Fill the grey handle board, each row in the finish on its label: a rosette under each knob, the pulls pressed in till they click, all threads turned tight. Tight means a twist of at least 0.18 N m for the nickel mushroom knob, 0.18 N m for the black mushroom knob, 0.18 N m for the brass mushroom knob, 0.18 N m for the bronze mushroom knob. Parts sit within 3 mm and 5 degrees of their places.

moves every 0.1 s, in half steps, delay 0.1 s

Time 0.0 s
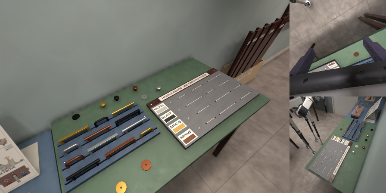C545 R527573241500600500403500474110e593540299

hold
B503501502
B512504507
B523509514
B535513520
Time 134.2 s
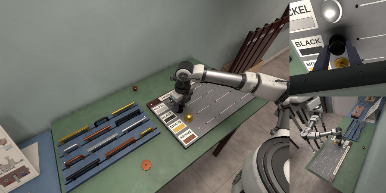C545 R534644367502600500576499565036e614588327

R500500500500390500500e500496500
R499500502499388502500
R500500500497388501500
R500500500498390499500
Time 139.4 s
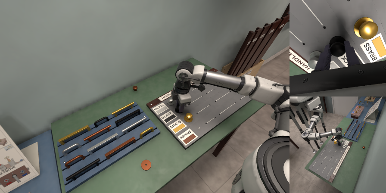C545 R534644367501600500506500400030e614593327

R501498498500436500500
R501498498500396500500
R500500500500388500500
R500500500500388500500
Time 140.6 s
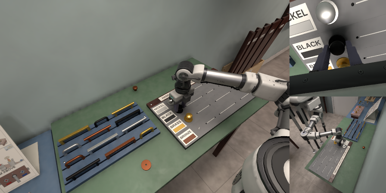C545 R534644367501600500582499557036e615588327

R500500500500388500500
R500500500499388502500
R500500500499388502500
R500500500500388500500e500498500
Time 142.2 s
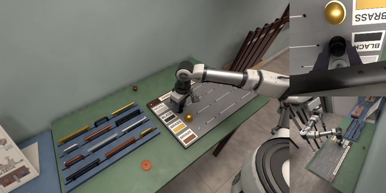C545 R534644367501600500430501428036e615584327

R500500500500476500500
R500500500
hold
hold
hold
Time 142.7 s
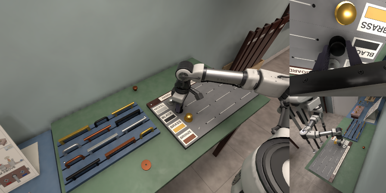C545 R534643367501600500446501416036e615583327

R500500500500548500483
R500500500502594501487e501504498
R500500500502610501500
R500500500500610500500
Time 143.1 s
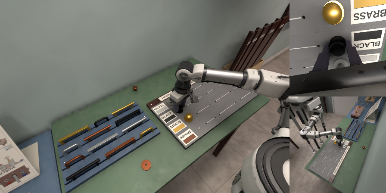C545 R534643367501600500415501448036e615584327

R500500500500612500500e500506500
R500500500501612498500
R502500501501612498500
R502500501500612500500e497508501
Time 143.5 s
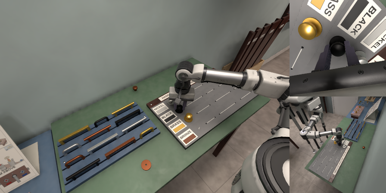C545 R534643367501600500404501528030e615585327

R502500501500612500500
R503500499500612500500
R504500500501612498500e504508497
R504500500501612498500
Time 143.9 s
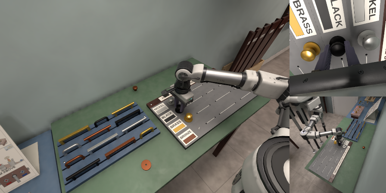C545 R534644367501600500456501590030e614586327

R505500498501612498500
R505500498501612498500
R505500498501612498500e501510498
R506500497501612498500
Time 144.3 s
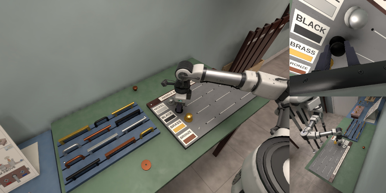C545 R533644367501600500537500593030e614587327

R505500496501610498500
R505500496501610498500
R505500496499612497500e497508501
R505500496499612497500
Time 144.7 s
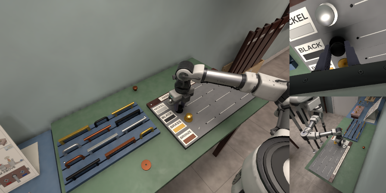C545 R534644368500600501594499535030e615589327

R503500495499612497500
R503500495499612497500
R503500495498610499500e497510501
R501500494498610499500
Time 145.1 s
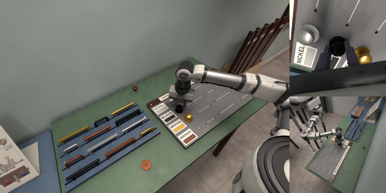C545 R534644368501600501589500454030e615590327

R500500496498612499500
R500500496500612500500e498516499
R500500496500612500500
R499500497500596500510
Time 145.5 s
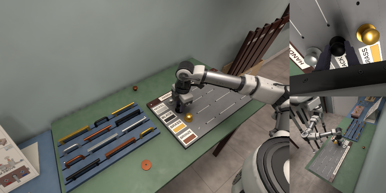C545 R534644367501600501525500403030e614593327

R499500497500518500506
R499500497500434500500
R498498499500396500500
R500500500498388499500
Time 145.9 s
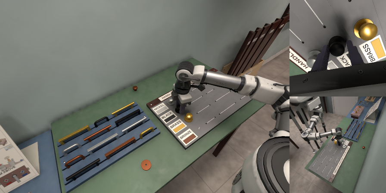C545 R534644367502600500530500404040e614593327

R500500500498388499500e499494502
R500500500500388500500
R500500500499388502500
R500500500500388500500
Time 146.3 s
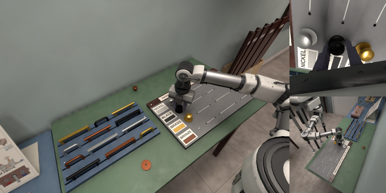C545 R534644367502600500591499458036e614591327

R500500500500390500500
R500500500498390499500
R500500500498388499500e503498499
R500500500500388500500
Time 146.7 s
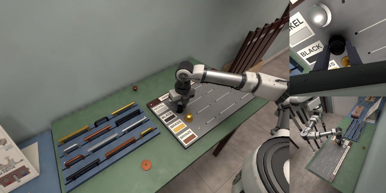C545 R534644367502600500592498539036e615588327

R500500500499388502500
R500500500498388499500
R500500500500388500500
R500500500500388500500
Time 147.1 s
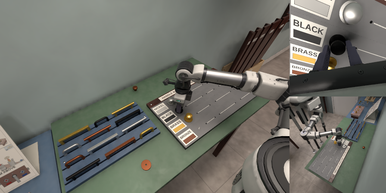C545 R534644367502600500533499595036e615587327

R500500500500390500500e500498500
R500500500498390499500
R500500500497388501500
R500498500499388502500
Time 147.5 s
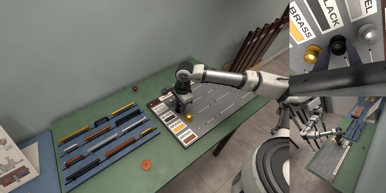C545 R534644367502600500452501588036e615586327

R500500500500388500500
R500500500500388500500
R499500502498388499500e499500502
R500500500498390499500
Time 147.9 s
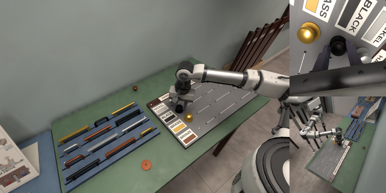C545 R534644367501600500403501523036e615584327

R500500500500390500500
R500500500500404500483
R500500500500480500500
R500500500500564500487
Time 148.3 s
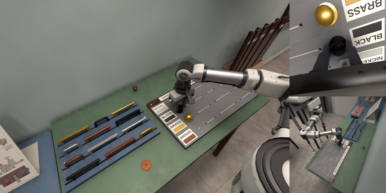C545 R534643367501600500411501455036e615584327

R500500500500604500500
R500500500500612500500e497512501
R502500501500612500500
R502500501501612498500
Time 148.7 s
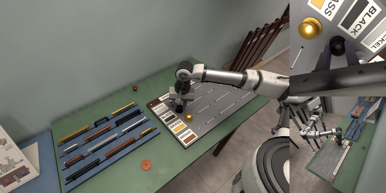C545 R534644367501600500404501527030e615585327

R502500501501612498500
R503500499501612498500e500508500
R503500499501612498500
R504500500501612498500
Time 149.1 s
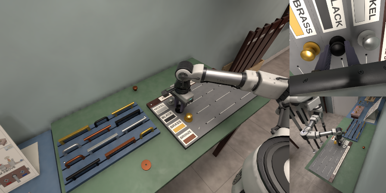C545 R534644367501600500456501590030e614586327

R505500498501612498500
R505500498501612498500e501510498
R504500497501612498500
R504500497501612498500
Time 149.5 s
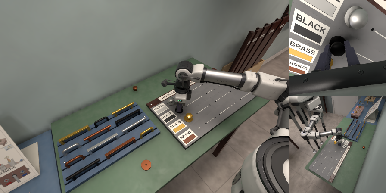C545 R534644367501600500537500593030e614587327

R505500496501612498500
R505500496501612498500
R505500496501610498500e501508498
R505500496499610497500
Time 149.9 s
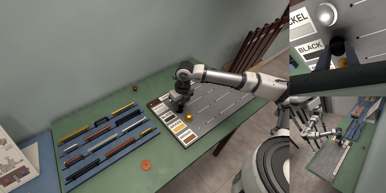C545 R534644367500600500594499535030e615588327

R503500495499612497500
R503500495499612497500e500508500
R503500495498612499500
R503500495498612499500
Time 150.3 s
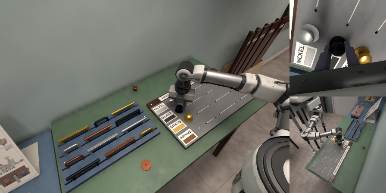C545 R534644367501600501589500454030e615590327

R500500496498612499500e497512501
R501498498500608500500
R503500499501584498500
R504500497500556500500
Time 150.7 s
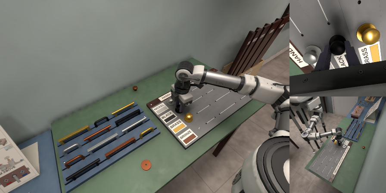C545 R534644367501600501531500405031e614593327

R502500496498542499500
R503500499498540499500
R501500498498540499500
R501500498500536500500
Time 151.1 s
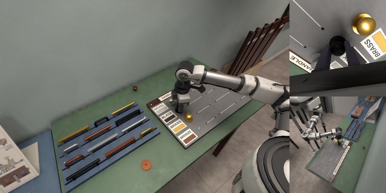C545 R534644367501600500500500400031e614593327

R501500498500524500500
hold
hold
R501500498500502500512
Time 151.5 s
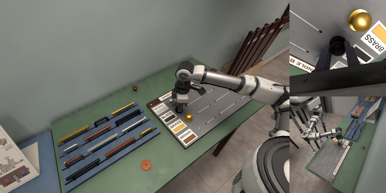C545 R534644367501600501486501401030e614593327

hold
hold
hold
hold
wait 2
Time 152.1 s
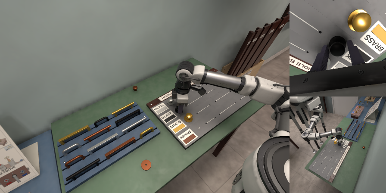C545 R534644367501600500486501401042e614593326

hold
R498480499
R497460494500498500512e494488506
R479450471500488500500e498462508
R462454444500478500500e493440512
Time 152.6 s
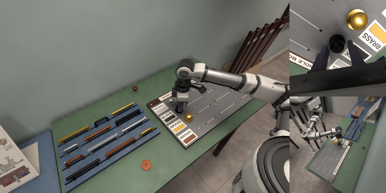C545 R534639366501600500486501401042e614592327

R448468423500468500500
R440486412498458499500
R438496408498452499500
R439500406497452501500
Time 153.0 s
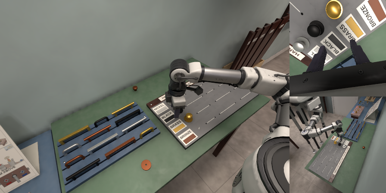C545 R523632351501600501509501400054e610583331

R439500406499452502500
R438500408500452500500e429504544
R438502408500452500500
R438502408497454501500
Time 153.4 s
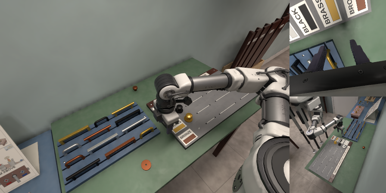C545 R509632331501600501544500410054e598583340

R438504408497454501500
R439512411499452502500
R445530421499452502500
R455548435497454501500e416530517
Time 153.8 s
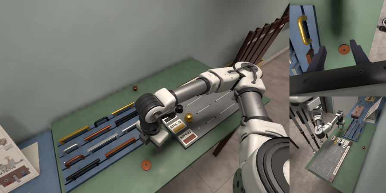C545 R495633311501600501573500432054e577582349

R473550461499464502500e451534508
R490542485500474500500e478524502
R499524497500486500500
hold
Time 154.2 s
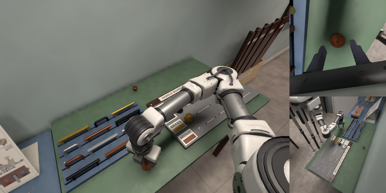C545 R489644302501600500589500455054e564588352

hold
hold
R498510499
R496522498
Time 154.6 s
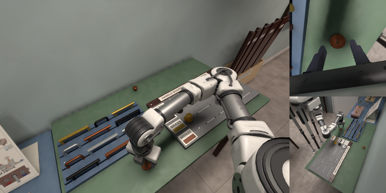C545 R489644302500600500590500456054e564588352

R496530498
R501532498
R500524500
R500516500
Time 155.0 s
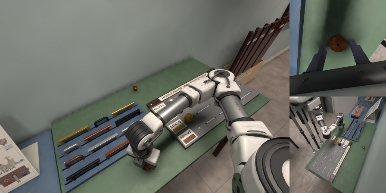C545 R488650302501600500590500456054e564591351

R500508500
hold
hold
R500500500500500500460
R500500500500500500460
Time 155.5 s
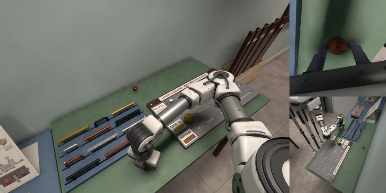C545 R488652302500600500590500456054e564592351

R500500500500500500460
R500500500500500500460
R500500500500500500490
R500500500500500500490
R500500500500500500490
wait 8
R500484500
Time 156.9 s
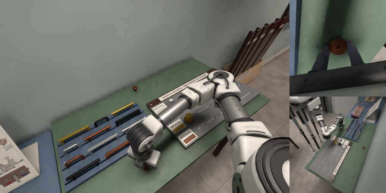C545 R488652302501600500590500456040e564592351

R501464503500498500500
R507440508500492500500
R515426519500486500500
R530430541500478500500
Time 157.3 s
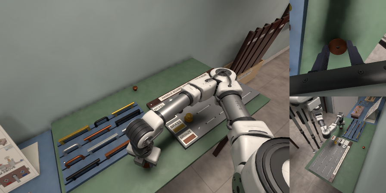C545 R489645303500600500591500458040e565588351

R544446562500470500500
R554468574500468500500e603500473
R561486577500468500500e603514464
R569498575501466498500
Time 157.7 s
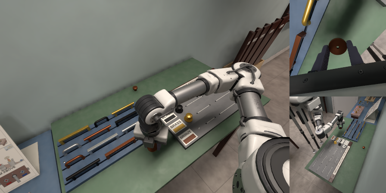C545 R498633314500600500597500478040e582583347

R574502569501466498500
R583500557500468500500
R589500545500468500500e603476430
R594500536503466499500e600468422
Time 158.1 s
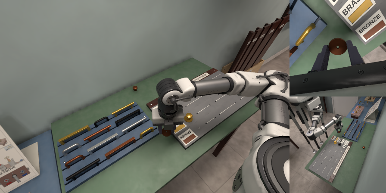C545 R514633329500600499600500502040e604586336

R598500529503466499500e589492413
R599504523500466500500
R596508519500466500500
R586520516501466498500
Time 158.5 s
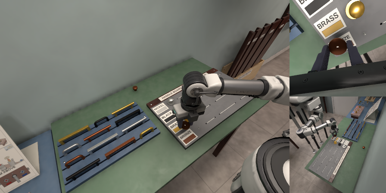C545 R536633335500600500596500527040e624584317

R572534513501468498500
R543538509500474500500
R516534504500482500500
R504520502501490498500
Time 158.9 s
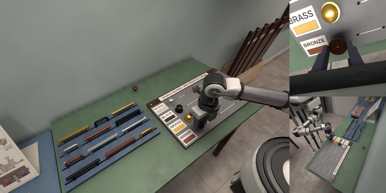C545 R551639338500600500588500548040e633589301

R500506500
hold
hold
R500500500
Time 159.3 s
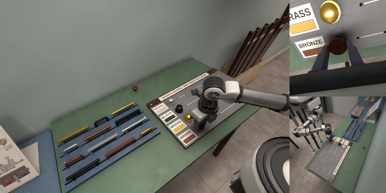C545 R551642338500600500586499552040e633590300

R502504501498500499500
R502506501496500498500
R502508501
R502510501
R500510500
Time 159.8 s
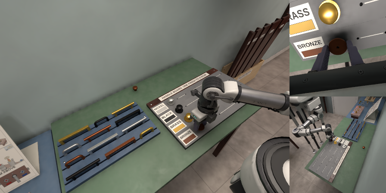C545 R552643338501600499586499552040e633590301

R500510500
R500510500
R500510500
R500510500
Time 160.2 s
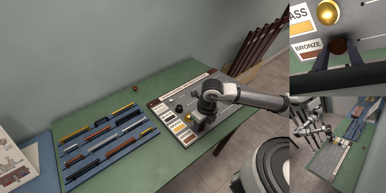C545 R552646338501600499586499552040e633591301

R500508500
R500504500
hold
hold
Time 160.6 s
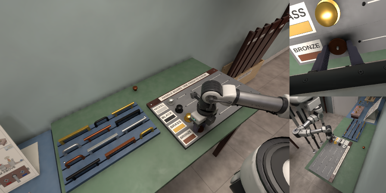C545 R552647338501600499586499552040e633592300

R500500500499500502512
hold
R500500500500500500500
hold
hold
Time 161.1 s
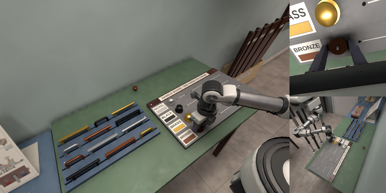C545 R552647338501600499586500552052e633592300

hold
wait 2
R500482500
R498460504500498500494
R484442517500492500500
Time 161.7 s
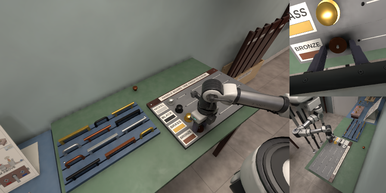C545 R552644338501600499585500552052e633591300

R467434532500482500500
R445448552500470500500e451476580
R430472567500462500500
R422490574500458500500
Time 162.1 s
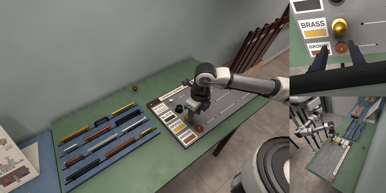C545 R543633347501600499576500565046e627585311

R420496578502456501500
R420498578501456503500
R423500577501458503500
R423502577502458501500
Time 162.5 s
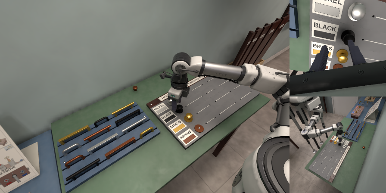C545 R526632364501600499551501586046e611583330

R423502577502456501500
R422500579502456501500e412500551
R422500579502458501500e410502545
R420502578502458501500
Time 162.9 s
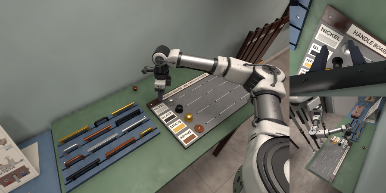C545 R509632381501600499521501598046e593582342

R422502579504456502500
R422500579504456502500
R422502579502458501500
R422506579502458501500
